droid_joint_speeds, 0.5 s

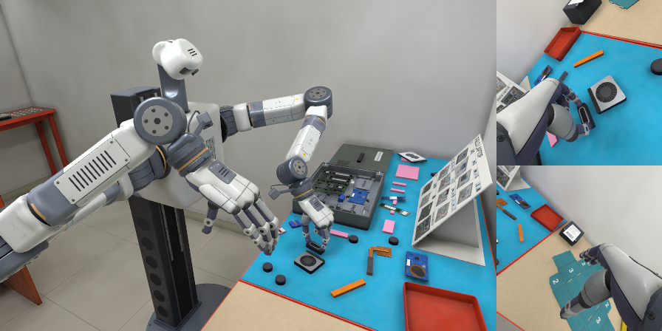R joints 102 78 -66 117 -89 89 -150, 460 -340 304, 0 0 -100, 99 17 0, 96, tips 15 -12 123, 21 106 124, 4 106 125, -13 107 122, -28 104 102. L joints 102 28 -117 120 47 -61 92, 487 30 30, 0 0 -100, -95 30 0, 23, tips 15 -20 125, 15 -71 126, 7 -45 63, -10 -43 56, -22 -41 51. Torso joints 602. Base. Camera 701 -709 628, -46 79 -41, 87 48 -5

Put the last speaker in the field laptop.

[0.00, -0.01, 0.00, 0.00, 0.00, 0.00, 0.00, 0.00, 0.000, 0.000, 0.000, 0.000, 0.000, 0.000, 0.000, 0.000, 0.000, 0.000, 0.000, 0.000, 0.000, 0.000, 0.000, 0.37, 0.52, -0.01, 0.18, 0.38, 0.07, -0.41, 0.92, 0.000, 0.000, 0.000, 0.000, 0.000, 0.000, 0.000, 0.000, 0.000, 0.000, 0.000, 0.000, 0.000, 0.000, 0.000, -0.001, 0.000, 0.000, 0.000]
